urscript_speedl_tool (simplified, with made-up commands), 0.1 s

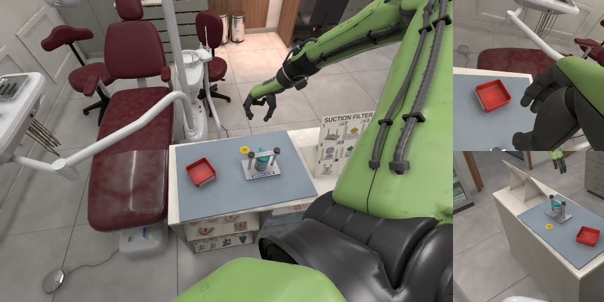R 108 478 491, -2 98 -19, -94 4 33, 36, tips 15 22 124, 24 72 125, 6 72 125, -10 40 66. Base. Camera 850, 0 81 59, 100 0 0

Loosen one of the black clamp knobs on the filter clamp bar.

speedl(in_tool([-0.003, -0.002, 0.032, 0.00, 0.00, 0.00]), a=5)
rq_move(159)
set_thumb([0.000, 0.000, 0.000])
set_index([0.000, 0.000, 0.000])
set_middle([0.000, 0.000, 0.000])
set_ring([0.000, 0.000, 0.000])
set_base([0.000, 0.000, 0.00])
